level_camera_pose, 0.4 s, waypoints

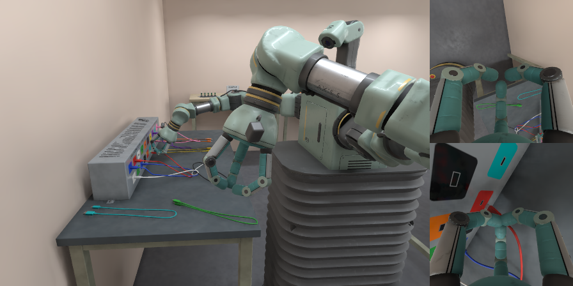R -293 438 1248, -56 83 -3, 83 56 6, 0, tips 0 -6 131, 7 3 132, -7 3 131. L 21 217 421, -35 93 -14, -85 -38 -36, 12, tips 0 14 132, 12 -7 132, -12 -7 133. Base. Camera 487, 0 30 95, 100 2 0
R427609562444583497583556506000t500500500i500500500m500500500 L505554355465593486415462464012t500500500i500500500m500500500 B500500500

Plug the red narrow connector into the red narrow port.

R425609562444583497583556506015t500516487i478489477m523488477 L505554355465593486415462464013m500500501
